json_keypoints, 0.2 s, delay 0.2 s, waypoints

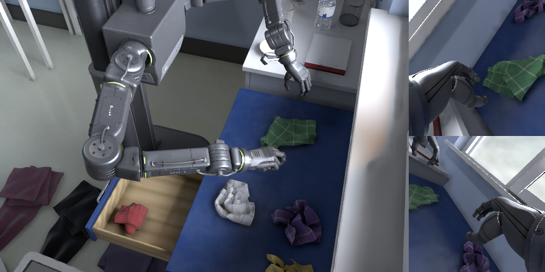R 545 -291 260, 39 27 -88, 73 50 47, 36, tips 13 15 104, 20 63 105, 5 64 105, -8 34 55, -18 33 50. L 549 53 239, 2 -1 -100, -92 39 -2, 36, tips 13 -15 104, 17 -64 105, 3 -64 105, -11 -64 102, -23 -65 92. Base. Camera 606 -992 1217, -23 60 -77, 95 32 -3
{"right": {"points": [499.1, -323.2, 366.4, 525.1, -305.0, 247.4, 565.6, -276.9, 273.6], "thumb": [12.7, 15.0, 104.3], "index": [19.9, 63.2, 105.2], "middle": [5.2, 63.7, 105.0], "ring": [-8.4, 33.7, 55.5], "little": [-18.0, 32.8, 49.9]}, "left": {"points": [547.1, 54.0, 359.0, 523.5, 64.1, 238.5, 574.8, 42.3, 239.5], "thumb": [12.8, -15.2, 104.3], "index": [17.2, -63.6, 105.0], "middle": [3.3, -63.5, 105.4], "ring": [-10.7, -63.5, 102.1], "little": [-23.4, -65.0, 91.7]}, "base": [0.0, 0.0, 0.000]}

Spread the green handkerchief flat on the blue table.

{"right": {"points": [498.4, -323.0, 366.5, 524.5, -305.2, 247.4, 565.5, -277.0, 274.0], "thumb": [12.8, 15.2, 104.3], "index": [20.0, 64.1, 105.2], "ring": [-8.5, 33.7, 55.6], "little": [-17.7, 32.8, 49.9]}, "left": {"points": [566.2, 94.8, 361.2, 539.6, 104.7, 241.2, 592.8, 85.2, 241.1], "thumb": [12.6, -14.6, 104.1], "index": [17.5, -64.2, 105.7], "ring": [-10.8, -63.9, 102.1], "little": [-23.3, -65.1, 91.7]}, "base": [0.4, 0.0, 0.000]}
